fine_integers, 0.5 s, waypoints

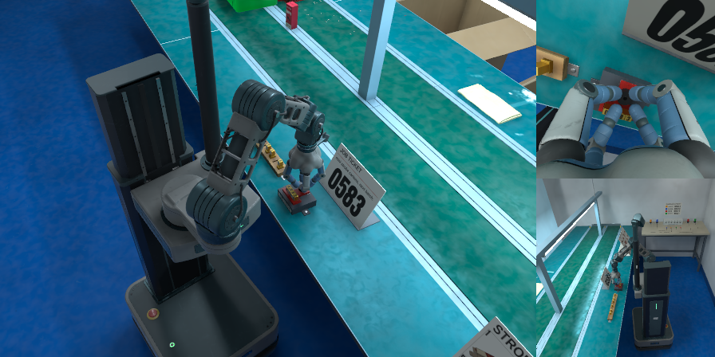R 124 378 823, 0 0 -100, 83 -56 0, 23, tips 0 -21 156, 20 0 156, 0 21 156, -21 0 157. Base. Camera 893 -336 1935, -55 41 -72, 59 81 0
12387,37766,82260,27682,14798,13,2289,0,-2104,15643,2028,0,15642,0,2085,15634,-2121,0,15678,0,0,0

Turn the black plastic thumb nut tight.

12387,37766,81460,18896,25072,41,3090,0,-2471,15710,2522,0,15706,0,2409,15720,-2466,0,15762,-2,1,3
